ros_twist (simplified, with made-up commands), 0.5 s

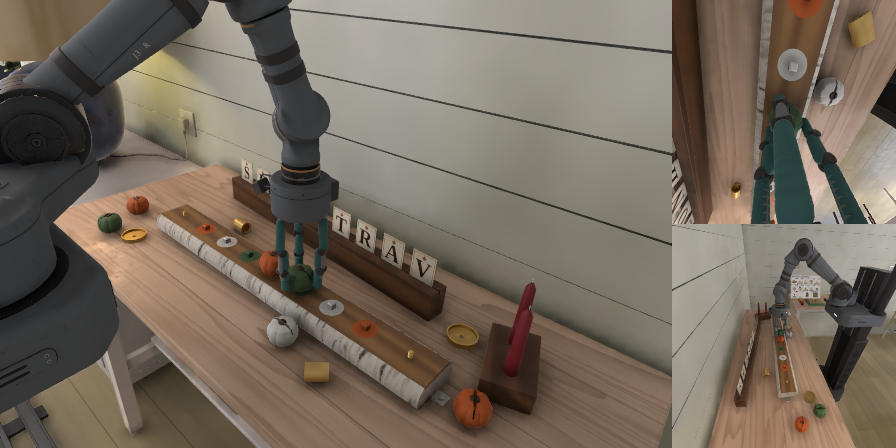R 495 2 73, -1 0 -100, -63 -78 0, 51. Base. Camera 20 -493 570, 66 57 -49, 67 -74 3

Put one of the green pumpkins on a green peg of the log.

twist: {linear: {x: 0.000, y: -0.001, z: -0.009}, angular: {x: 0.00, y: 0.00, z: 0.00}}
gripper: {position: 0.061}
cmd_vel: {linear: {x: 0.000, y: 0.000}, angular: {z: 0.000}}
